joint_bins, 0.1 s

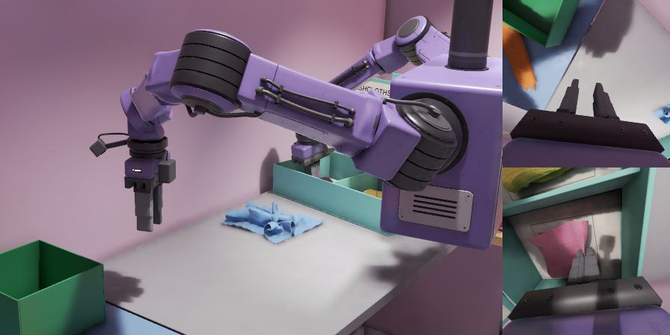R joints 118 53 21 79 -51 -67 51, 505 -508 36, -7 -16 -98, 37 91 -17, 4. L joints 119 37 50 94 -43 -82 -100, 537 200 162, 0 0 -100, 21 -98 0, 29. Torso joints 759. Base. Camera -162 1193 625, 43 -86 -29, -89 -45 2

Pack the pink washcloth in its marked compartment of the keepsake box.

128 128 128 128 128 128 128 48 128 128 128 128 128 128 128 80 128 128 128 128
